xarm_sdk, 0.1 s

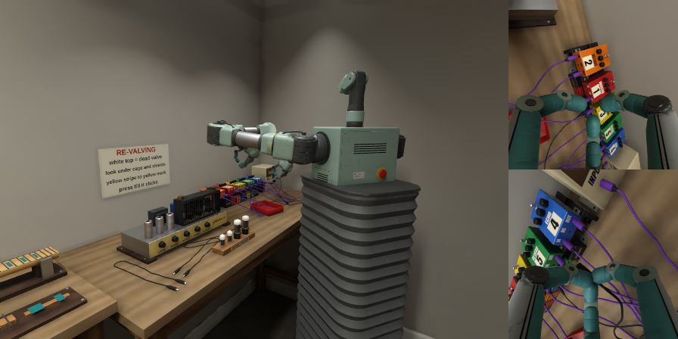R 718 11 131, 50 38 -78, -62 -47 -63, 2, tips 0 -9 127, 9 2 132, -9 2 132. L 512 317 261, 51 45 -74, 41 62 66, 19, tips 0 18 132, 16 -9 132, -15 -9 132. Base. Camera -834 731 482, 92 -34 -17, -34 -94 1
right.set_servo_cartesian([717.9, 11.1, 130.7, -141.1, 0.3, -52.8])
right.set_gripper_position(12)
right.move_thumb(0.0, -8.8, 127.3)
right.move_index(8.8, 1.6, 132.1)
right.move_middle(-9.0, 1.9, 132.0)
left.set_servo_cartesian([512.0, 317.0, 261.1, 137.9, 7.5, 139.9])
left.set_gripper_position(115)
left.move_thumb(0.0, 17.7, 132.4)
left.move_index(15.6, -8.7, 132.4)
left.move_middle(-15.0, -8.8, 132.2)
base.move(0.0, 0.0, 0.0)

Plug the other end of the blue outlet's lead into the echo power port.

right.set_servo_cartesian([722.4, -30.7, 131.3, -141.2, 0.3, -56.2])
right.set_gripper_position(0)
right.move_thumb(0.0, -6.4, 126.8)
right.move_index(-5.8, -3.6, 120.1)
right.move_middle(5.4, -3.3, 119.9)
left.set_servo_cartesian([511.3, 317.3, 261.3, 137.9, 7.5, 139.9])
left.set_gripper_position(118)
left.move_thumb(0.0, 17.8, 132.4)
left.move_index(15.8, -8.9, 132.6)
left.move_middle(-15.2, -9.0, 132.4)
base.move(-4.2, 0.9, 2.1)
